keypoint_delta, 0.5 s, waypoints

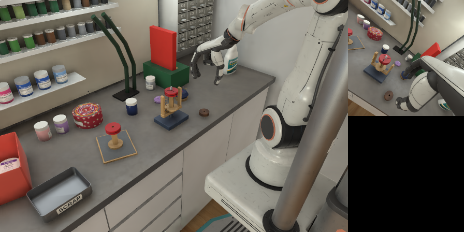R 139 489 977, 0 100 1, -76 -1 65, 78, tips 21 17 176, 33 116 178, 9 116 178, -14 57 93, -31 56 83. Base. Camera 687, 0 58 82, 100 0 0

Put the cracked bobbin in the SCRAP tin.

R409454476505500511496502483t500500500i500500501r500500501l501499501
